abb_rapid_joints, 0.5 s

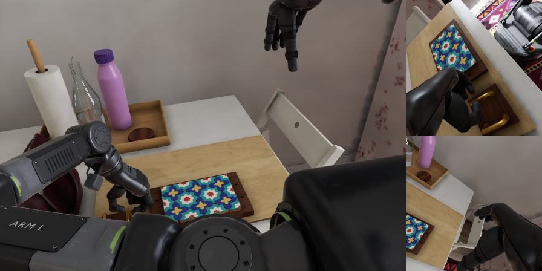R joints 129 14 -77 97 -93 102 -98, 437 22 409, 0 0 -100, 100 0 0, 96, tips 15 -12 123, 21 106 124, 4 106 125, -13 107 122, -28 104 102. L joints 105 74 -111 100 107 -67 -65, 418 385 59, -2 31 -95, -7 95 31, 8, tips 18 -31 107, 18 -63 108, 6 -44 74, -10 -40 66, -22 -39 59. Torso joints 206. Base. Camera -105 247 621, 82 -9 -57, -15 -99 -6
T_ROB_R: MoveAbsJ [129.5,14.3,-77.4,97.0,-93.5,101.9,-98.2], vmax, fine, tool0;
T_ROB_R: g_MoveTo 96.0;
T_ROB_R: Set_thumb [14.9,-12.1,123.1];
T_ROB_R: Set_index [21.1,105.6,124.2];
T_ROB_R: Set_middle [4.0,106.3,125.3];
T_ROB_R: Set_ring [-12.5,106.7,121.6];
T_ROB_R: Set_little [-28.1,104.4,102.2];
T_ROB_L: MoveAbsJ [105.2,73.9,-111.3,100.2,107.2,-67.3,-65.4], vmax, fine, tool0;
T_ROB_L: g_MoveTo 7.8;
T_ROB_L: Set_thumb [18.0,-30.6,106.9];
T_ROB_L: Set_index [18.0,-63.3,108.1];
T_ROB_L: Set_middle [6.3,-43.5,74.2];
T_ROB_L: Set_ring [-9.8,-40.4,66.2];
T_ROB_L: Set_little [-21.6,-39.3,59.4];
Set_torso [206.3];
Set_base [0.0,0.0,0.0];

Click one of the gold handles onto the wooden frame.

T_ROB_L: MoveAbsJ [103.4,73.7,-111.6,99.2,107.1,-65.8,-67.3], vmax, fine, tool0;
T_ROB_L: g_MoveTo 8.2;
T_ROB_L: Set_thumb [18.1,-30.5,106.9];
T_ROB_L: Set_index [18.0,-63.4,108.2];
T_ROB_L: Set_middle [6.2,-43.7,74.8];
T_ROB_L: Set_ring [-9.9,-40.5,66.3];
T_ROB_L: Set_little [-21.4,-39.3,59.4];
